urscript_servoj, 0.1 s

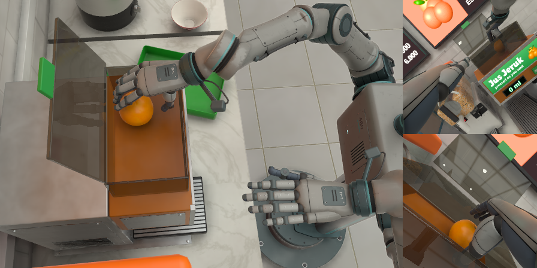R joints 140 4 59 48 -51 -64 52, 698 17 505, 39 6 -92, 91 15 39, 91, tips 15 -5 122, 21 100 120, 4 101 123, -12 101 119, -28 99 100. L joints 150 73 94 123 -57 -109 85, 412 220 504, 47 0 -88, -88 0 -47, 27, tips 56 -103 74, 27 -140 92, 4 -150 97, -17 -141 92, -40 -120 81. Torso joints 835. Camera 601 395 1252, -4 -39 -92, -100 0 4
servoj([2.4362, 0.0643, 1.0226, 0.8295, -0.8888, -1.1187, 0.9003]) # right
rq_move(6) # right
set_thumb([0.015, -0.005, 0.122]) # right
set_index([0.021, 0.100, 0.120]) # right
set_middle([0.004, 0.101, 0.123]) # right
set_ring([-0.012, 0.101, 0.119]) # right
set_little([-0.028, 0.099, 0.100]) # right
servoj([2.6133, 1.2666, 1.6382, 2.1407, -0.9891, -1.9049, 1.4852]) # left
rq_move(182) # left
set_thumb([0.056, -0.103, 0.074]) # left
set_index([0.027, -0.140, 0.092]) # left
set_middle([0.004, -0.150, 0.097]) # left
set_ring([-0.017, -0.141, 0.092]) # left
set_little([-0.040, -0.120, 0.081]) # left
set_torso([0.835])

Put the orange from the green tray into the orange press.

servoj([2.4922, 0.0844, 0.9807, 0.8963, -0.9711, -0.9976, 0.9366]) # right
set_index([0.022, 0.100, 0.120]) # right
rq_move(183) # left
set_thumb([0.056, -0.103, 0.075]) # left
set_ring([-0.018, -0.142, 0.092]) # left
